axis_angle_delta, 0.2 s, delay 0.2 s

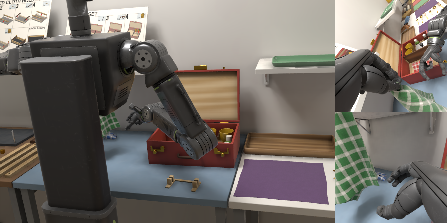R 367 31 970, 0 75 -66, 96 19 22, 48, tips 13 9 104, 20 70 105, 5 70 105, -9 34 55, -18 32 50. L 389 148 1173, 9 -19 -98, -41 89 -21, 0, tips 12 -33 105, 21 -38 104, 5 -42 106, -9 -36 47, -18 -35 43. Base. Camera -985 -623 1468, 90 32 -29, 30 -95 -8

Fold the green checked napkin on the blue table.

right position: 2.2 2.5 0.5; rotation: 0.59 0.59 -0.56 18.7; gripper: 4.8; thumb: 0.0 0.0 0.0; index: 0.0 0.0 0.0; ring: 0.0 0.0 0.0; little: 0.1 0.0 0.0
left position: 0.0 0.0 0.0; thumb: 0.3 -2.4 -1.1; index: -0.4 0.7 -0.4; middle: -0.2 1.2 -0.7; ring: 0.0 0.0 -0.1; little: 0.0 0.0 0.0
base: 0.0 0.0 0.0
